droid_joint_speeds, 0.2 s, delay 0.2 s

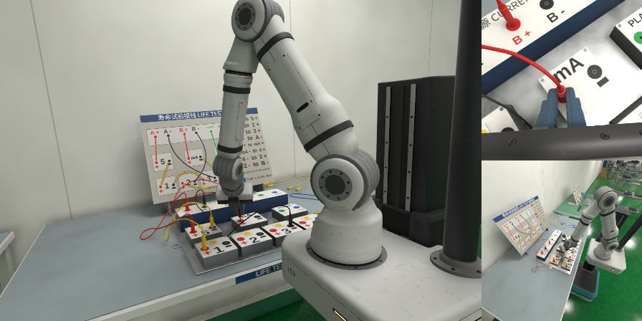R joints 62 24 142 -100 31 156, 144 -393 79, -31 -49 -81, -85 52 1, 10. Torso joints 512. Base. Camera 478 441 421, -38 -91 -19, -91 40 -7

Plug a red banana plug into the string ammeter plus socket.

[0.00, 0.00, 0.00, 0.00, 0.00, 0.00, 1.00, -0.001, 0.000, 0.000, 0.00]
